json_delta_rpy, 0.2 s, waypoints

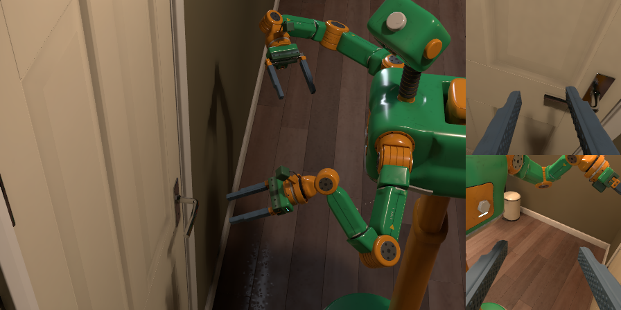R 329 -55 1194, -42 83 -36, 88 47 5, 80. L 433 337 1141, 90 14 -41, 26 -93 26, 50. Camera 265 1425 2364, 11 -71 -69, -99 -16 1

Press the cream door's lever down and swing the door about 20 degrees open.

{"right": {"position": {"x": 0.2, "y": 0.3, "z": -0.1}, "rotation": {"roll": 0.1, "pitch": 0.0, "yaw": 0.0}}, "left": {"position": {"x": 6.2, "y": -12.6, "z": -16.1}, "rotation": {"roll": -9.2, "pitch": 0.7, "yaw": 3.5}}}
